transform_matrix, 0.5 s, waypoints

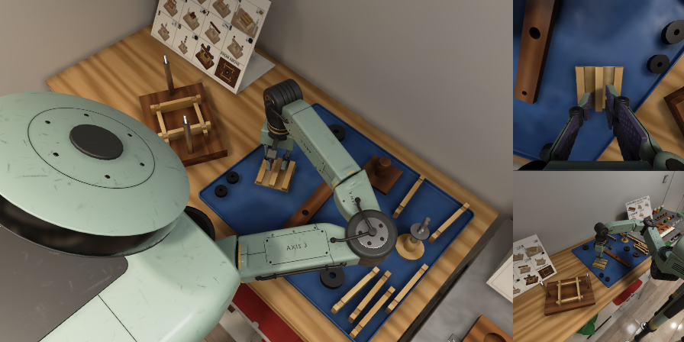R 616 106 66, 1 0 -100, -47 88 0, 23. Base. Camera 54 -348 1046, 42 39 -82, 70 -71 2
matrix: -0.881 -0.473 0.010 0.616 -0.473 0.881 0.004 0.106 -0.011 -0.001 -1.000 0.066; gripper: 0.023
base: 0.000 0.000 0.000

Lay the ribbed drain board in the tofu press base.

matrix: -0.886 -0.463 0.010 0.617 -0.463 0.886 0.000 0.108 -0.009 -0.005 -1.000 0.030
